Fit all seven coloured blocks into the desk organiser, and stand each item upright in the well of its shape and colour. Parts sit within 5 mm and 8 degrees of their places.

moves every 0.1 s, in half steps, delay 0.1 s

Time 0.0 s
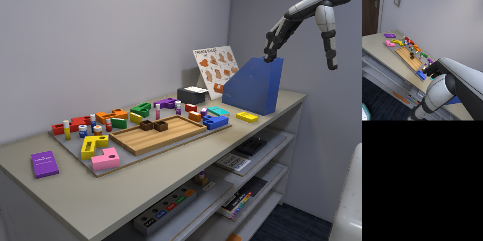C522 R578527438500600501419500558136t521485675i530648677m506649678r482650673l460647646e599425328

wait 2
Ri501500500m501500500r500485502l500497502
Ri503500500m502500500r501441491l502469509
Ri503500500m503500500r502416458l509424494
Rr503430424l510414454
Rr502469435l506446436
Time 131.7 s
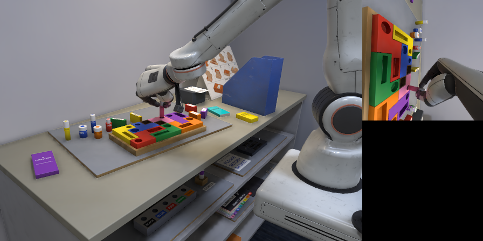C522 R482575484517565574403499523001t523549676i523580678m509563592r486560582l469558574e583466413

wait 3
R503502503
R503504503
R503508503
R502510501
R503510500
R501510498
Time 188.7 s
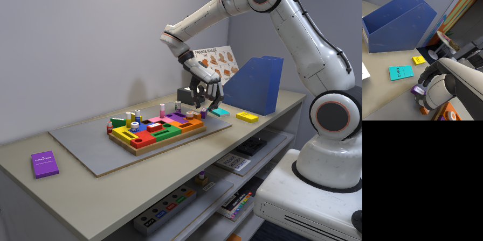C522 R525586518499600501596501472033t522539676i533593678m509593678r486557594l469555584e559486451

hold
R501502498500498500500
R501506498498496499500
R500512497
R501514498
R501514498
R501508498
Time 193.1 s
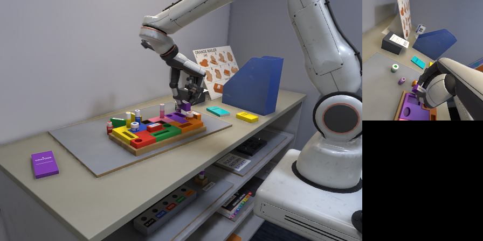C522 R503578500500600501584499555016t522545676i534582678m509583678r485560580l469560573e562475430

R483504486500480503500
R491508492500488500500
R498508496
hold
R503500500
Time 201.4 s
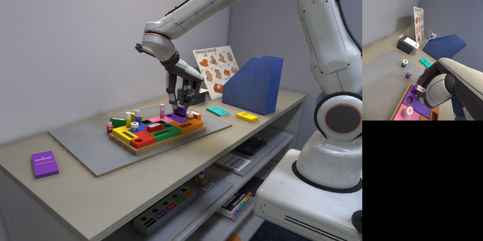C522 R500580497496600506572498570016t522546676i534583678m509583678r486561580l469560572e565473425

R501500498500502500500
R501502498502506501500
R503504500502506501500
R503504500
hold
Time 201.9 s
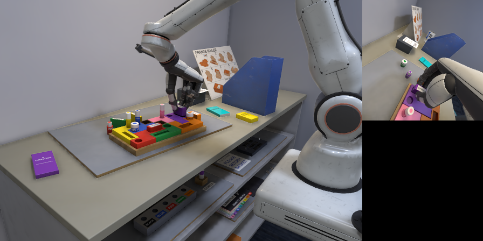C522 R499581497496600507574498568016t522546676i534583678m508583678r486561580l469560572e565473426

R500502500
R502502501
R503502500
R503504500
R501508498
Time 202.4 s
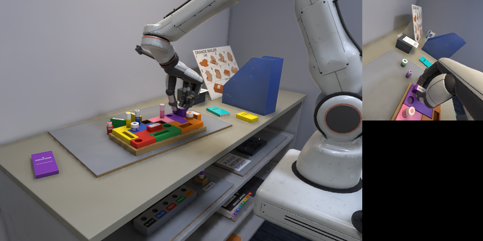C522 R499582497496600507574498567016t522546676i534583678m508583678r486561580l469560572e564473426

R501510498
R503508500
R503504500
R502500501499500502500
hold
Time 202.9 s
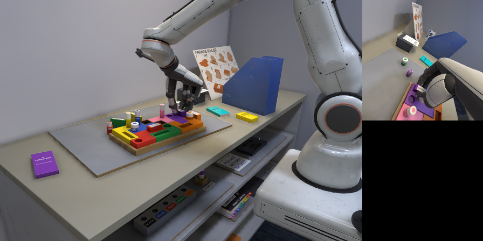C522 R500584497496600507574498567016t522546676i534583678m508583678r486561580l469560572e563474426

hold
Rt501509498i499495498m500496499
Rt500503499i500498499m500499499
Rt500499500i500501500m500501500
R501500498t500499500i500501500m500501500
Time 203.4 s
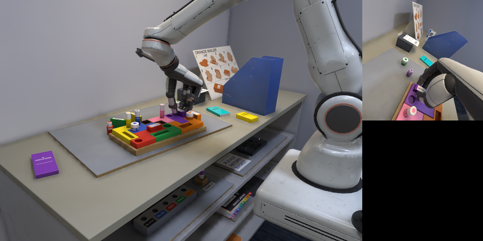C522 R499584497495600506574499567016t522545676i534583678m508583678r486561580l469560572e563474426

Rt500499500i500502500m500502500
Rt500498500i500503500m500503500
Rt500495500i500506500m500507500r500499501l500499501
Rt500494500i500509500m500510500r500500505l501497504
Rt500497500i500507500m500510500r500498505l502496506
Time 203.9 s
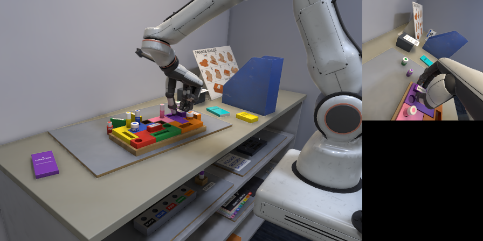C522 R499585497495600506574499567024t521542676i534587678m508587678r486561580l469560573e563474426

Rm500503500r500498509l501498505
R503496500r500498507
R503488500r500499507l500500502
R503476500t500501500r500500503l500500502
R509468505r500500503l500500502
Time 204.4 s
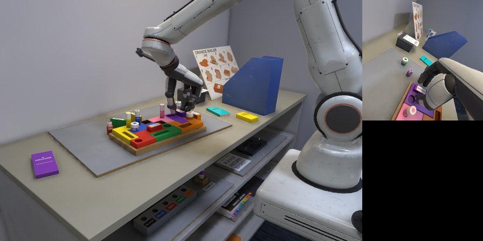C522 R499584497495600506574499567034t521539676i534594678m508594678r486558591l469556579e564473426

R521468510498500499500l501500502
R542478522495500496500r500499501l501500502
R561494530493502496500l501500502
R564518533493502496500l500500502
R553534527493500496500l500500502
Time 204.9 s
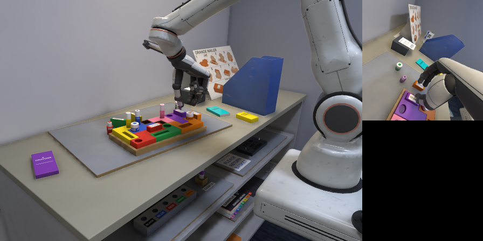C522 R508578501497600503574500567033t521539676i534594678m508594678r486557594l470556582e569471426

R531538516l500499502
R513530506
R503516500
R501506498
hold
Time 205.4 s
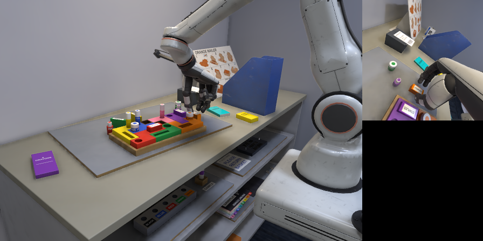C522 R515586505499600500574501567033t521540676i534594678m508594678r486557594l469555585e569472429

R503500500
hold
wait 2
R503502500
R503506500
R503512500
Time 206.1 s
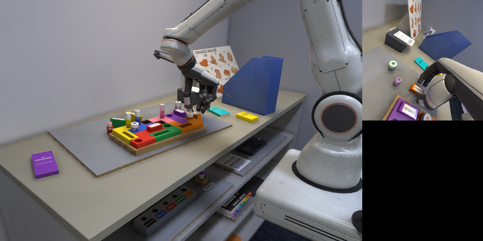C522 R515587505499600500574501567033t521540676i534594678m508594678r486557594l469555585e569472429

R503514500
R501512498
R500508500
hold
hold
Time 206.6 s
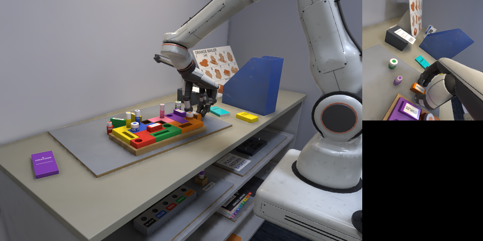C522 R515590505499600500574501567033t521540676i534594678m508594678r486557594l469555585e568473430

hold
Rt500504500i500494500m500495500
hold
Rt500504500i500494500m500495500
Rt500503500i500494499m500495500
Rt500503500i500494499m500495500
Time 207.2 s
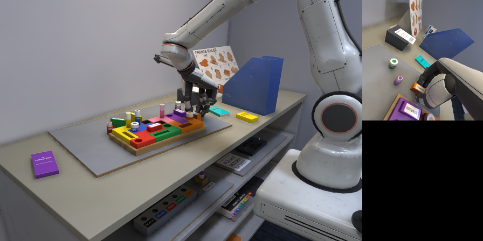C522 R515590505499600500574501567024t522543676i534588678m508589678r486557594l469555585e568473430

Rt500503500i500494500m500495500
Rt500499500i500501500m500495500
Rt500502500i499500500m500499500
Rt500507498i499498499m500498499r500501498l501501498
R501500498t501513496i499495498m500497497r500500496l501501496
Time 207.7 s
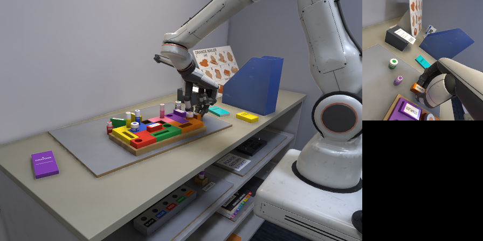C522 R515590505499600500574501567019t521544677i534584678m509584678r486557594l469555585e568473430

Rt501513496i499494498m500495497r500500496
Rt501512497i499494498m500494497r500500496l501501496
Rm500494498r500500496l501501496
Rr500500496
Rr500501496l500501497
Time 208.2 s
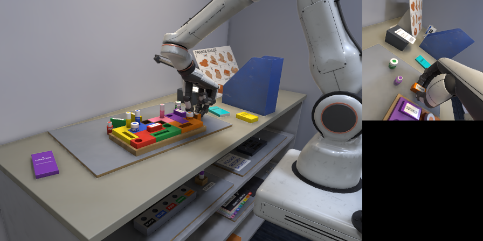C522 R515590505499600500574501567016t522547676i534583678m509584677r486557588l470557579e568473430

R503494500r500501496l500501497
R501484498501502498500
R501462496501506498500r499501496l500501497
R498434490500512500500
R496422483500522500500
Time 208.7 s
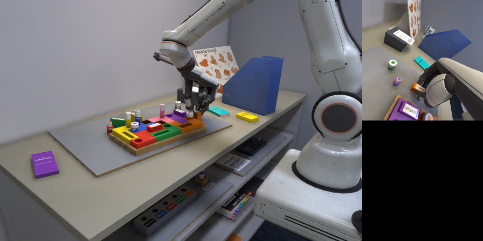C522 R515587505500600501576500565016t522547676i534583678m509584678r486558582l470558575e569472429

R494428476500530500500r500502499l500501499
R492450472498534499500
R493476471498536499500
R492494470498538499500r499502499
R492500470498538499500
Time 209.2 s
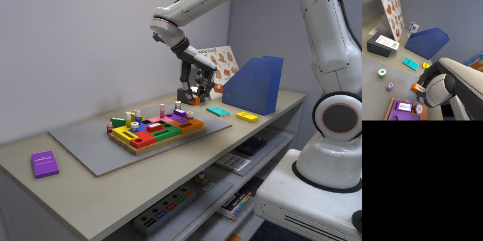C522 R514571498499600501590500543016t522547676i534583678m509584678r486560580l469560573e568472428

R492500472498536499500
R492502472500536500500
R492500472500536500500
R493500471498538499500
R495500472498538499500
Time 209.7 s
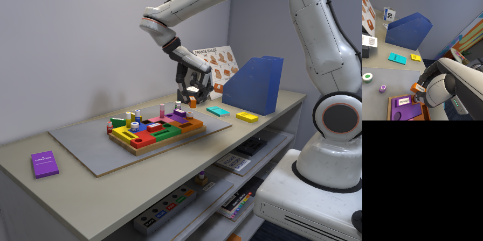C522 R511571491500600502600500510016t522547676i534583678m509584678r485561579l469560573e562475431

R495500472498536499500
R493498471499536502500
R493500471499536502500
R493498474500536500500
R493498474498536499500
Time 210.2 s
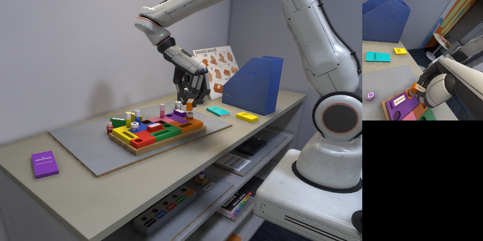C522 R509572483501600501597499475016t522547676i534583678m509584678r485561579l469560573e559478434

R493498471497536500500
R495500472499536502500
R495498472500536500500
R495500472499536502500
R493510474499534502500
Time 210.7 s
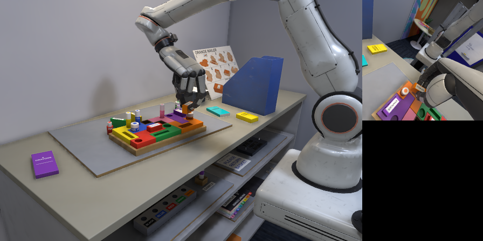C522 R507572475502600500583498444016t522547676i534583678m509584678r485561579l469560573e558479436

R495528478497528500500
R497538482497520500500
R501534490499512502500
R503520497500506503500
R503506500
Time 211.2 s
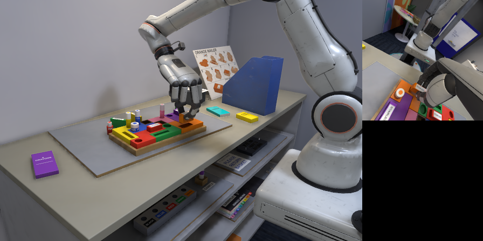C522 R505579470503600499567497426016t522547676i534583678m509584678r485561579l469560573e557480437

R503500500
hold
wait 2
R501500498
R501506498
R501506498
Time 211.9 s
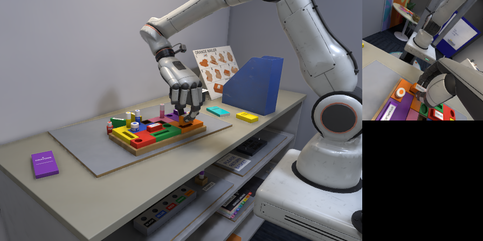C522 R505580470502600499566498425016t522547676i534583678m509584678r485561579l469560573e557480438

R501504498500500503500
hold
R502500501
R502502501
R501504498
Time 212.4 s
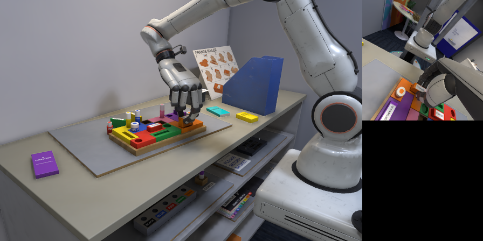C522 R505582470500600499566499425016t522547676i534583678m509584678r485561579l469560573e557480438

R501504498
R503506500
R503508500
R503510500
R501506498
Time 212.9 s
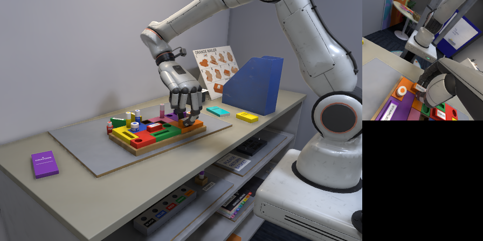C522 R505584470501600499566499425016t522547676i534583678m509584678r485561579l469560573e557481438

hold
R503498500
hold
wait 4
Rt501508498i499496499m500495498
Rt500502500i500499500m500499500
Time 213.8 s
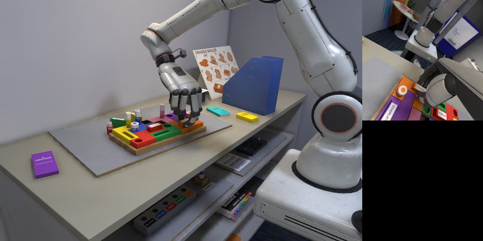C522 R505585470500600499566499425016t522547676i534583678m509584678r485561579l469560573e556481438

Rt500499500i500501500m500501500
Rt500499500i500501500m500502500
Rt500498500i500502500m500502500
Rt500498500i500502500m500502500
Rt500493500i500507500m500507500r500499502l500499502
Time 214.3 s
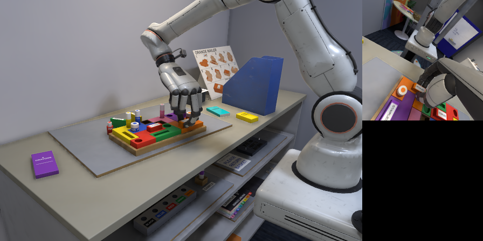C522 R505585470500600499566499425020t522545676i534586678m509587678r485561579l469560573e556481438

Rt500490500i500508500m500508500r500498506l501497504
Rt500490500i500507500r501495507l501497508
Rt500493500r500498508l501499504
R501496498t500496500r500500505l500500502
R501486498t500499500r500501505l500500502
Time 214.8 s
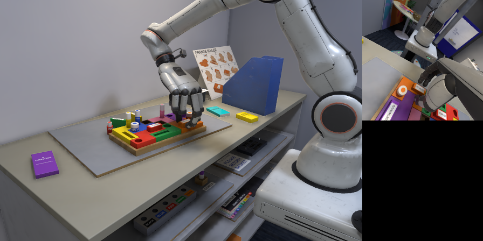C522 R505585470500600499566499425039t521534676i534594678m509595678r486557587l469557579e556481438

R502472501500498500500t500504500r500500503
R501458511500494500500t500505500r500500503l501500502
R498454524500490500500r500499502l501500502
R496468546500480500500
R496490564501472498500r500500501l500499502
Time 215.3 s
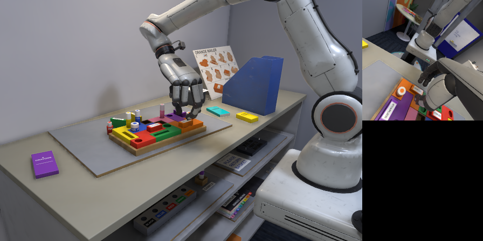C522 R504577472500600499570499428037t521537676i534595678m509595678r486557593l469557582e557480438

R495500577501466498500
R493502583500462500500l501499501
R492500587502462501500l501499501
R492500587503462500500
R492500587503460500500
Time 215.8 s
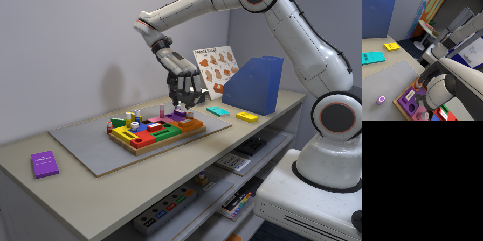C522 R502575492500600499588499453036t521537676i534595678m509595678r486557594l470555584e551487445

R492502584503462500500
R492500584504462501500
R493500586503462503500
R492498584503462503500
R493502586503462503500
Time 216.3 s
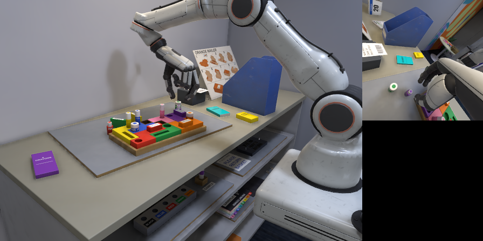C522 R499575515500600499599500487036t521537676i534595678m509595678r486557594l470555585e546496452

R492510574503466500500
R494524563503470500500
R497548541503480503500
R498564522503490503500
R499556507
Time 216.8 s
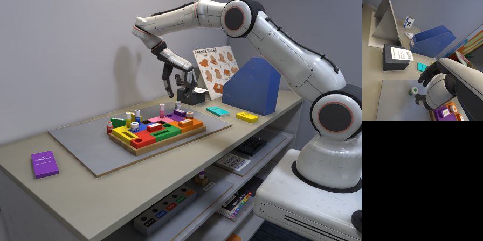C522 R498581533500600499599500515036t521537676i534595678m509595678r486557594l470555585e543503457

R500536500
R501514498
hold
hold
hold
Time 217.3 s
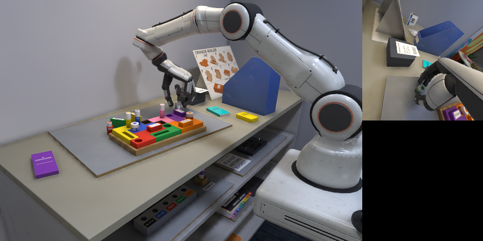C522 R497590534500600500599500516036t521537676i534595678m509595678r486557594l470555585e542505458

hold
R501498498
R501498498502500501500
R501496498
hold
R501496498
hold
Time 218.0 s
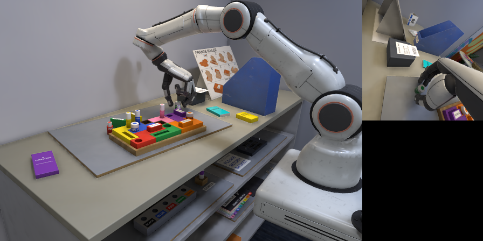C522 R497589534499600501599501516036t521537676i534595678m509595678r486557594l470555585e543504458

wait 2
Rt500504500i500495500m500494500
hold
Rt500504500i500495500m500494500
Rt500504500i500495500m500494500
Ri500495500m500494500
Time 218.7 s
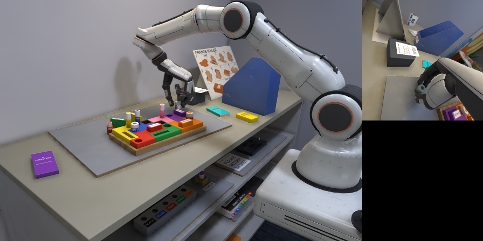C522 R497589534499600501599501516026t522542676i534589678m509588678r486557594l470555585e543504458

Rt500503501i500494500m500494500
Rt500499500i500494500m500499499
Ri500494500
Rt500505499i500499499m500497499
R501498498t501511498i499498499m499495499r500500497l500501498
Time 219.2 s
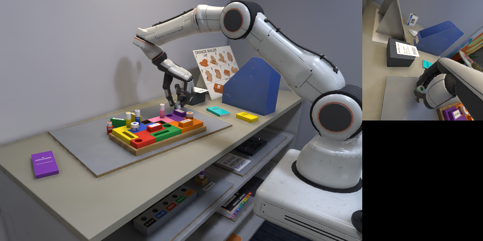C522 R497589534499600501599501516020t521541677i534582679m509584678r486557594l470555585e543504458

Rr500500496l501501496
Rt501510498i499497499m500495498r500500496
Ri499495498m500494498r500500496l501501496
Rr500500496l501501496
Rr500500496
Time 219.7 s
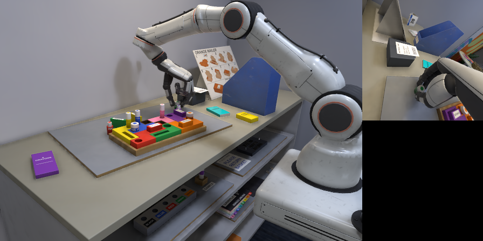C522 R497589534499600501599501516017t522544677i534583678m509583678r486557589l470557579e543504457

Ri499496499r500501496l500501497
Rr500501496l500501497
R501494498t500510498r499501496l500501497
R503486497t500511497r499501496l500501497
R501464490500494500500
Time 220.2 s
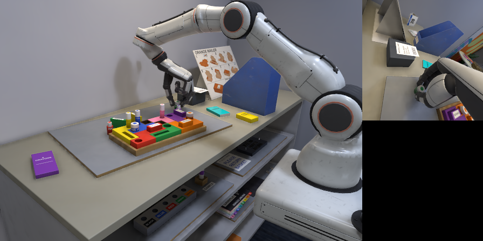C522 R497588534499600501599501516017t522544677i534583678m509583678r486558582l470558574e543504457

R500434479500486500500m500494497r500502498l500501498
R497410466500476500500t501511497i499495498m500493497
R496404455500470500500t501512497i499494498r500502499
R494418445498466499500t501513497r499502499
R495444444500464497500
